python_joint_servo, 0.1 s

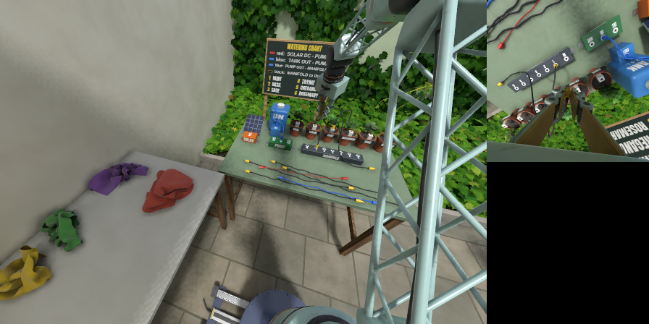R joints -6 45 78 -13 41 53, 1034 62 274, 30 -12 -95, 60 80 9, 14. Torso joints 152. Base. Camera 56 235 782, 65 22 -73, 31 -95 0
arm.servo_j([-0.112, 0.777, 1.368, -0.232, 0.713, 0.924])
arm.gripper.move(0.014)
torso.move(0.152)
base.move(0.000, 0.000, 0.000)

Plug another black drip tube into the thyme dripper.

arm.servo_j([-0.146, 0.835, 1.324, -0.451, 0.644, 1.054])
arm.gripper.move(0.000)
